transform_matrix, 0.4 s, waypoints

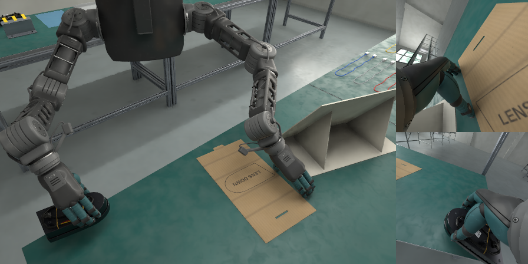R 740 -210 899, -10 26 -96, 94 34 0, 68, tips 15 2 125, 21 83 126, 4 86 126, -12 84 122. L 723 377 811, -12 39 -91, -94 -34 -2, 96, tips 13 13 122, 19 -106 124, 4 -106 125, -13 -107 122. Base. Camera 1188 -41 1492, -73 18 -66, 23 97 1
right matrix: -0.325 0.941 -0.098 0.740 0.903 0.339 0.263 -0.210 0.281 -0.003 -0.960 0.899; gripper: 0.068; thumb: 0.015 0.002 0.125; index: 0.021 0.083 0.126; middle: 0.004 0.086 0.126; ring: -0.012 0.084 0.122
left matrix: 0.319 -0.940 -0.122 0.723 -0.854 -0.341 0.392 0.377 -0.410 -0.021 -0.912 0.811; gripper: 0.096; thumb: 0.013 0.013 0.122; index: 0.019 -0.106 0.124; middle: 0.004 -0.106 0.125; ring: -0.013 -0.107 0.122
base: 0.000 0.000 0.000

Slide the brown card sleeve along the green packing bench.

right matrix: -0.325 0.941 -0.098 0.740 0.904 0.339 0.261 -0.211 0.278 -0.004 -0.960 0.900; gripper: 0.053; thumb: 0.015 0.031 0.124; index: 0.020 0.067 0.124; middle: 0.004 0.075 0.124; ring: -0.013 0.079 0.121
left matrix: 0.075 -0.997 -0.010 0.761 -0.912 -0.072 0.403 0.312 -0.403 -0.021 -0.915 0.808; thumb: 0.018 0.011 0.123; index: 0.024 -0.106 0.125
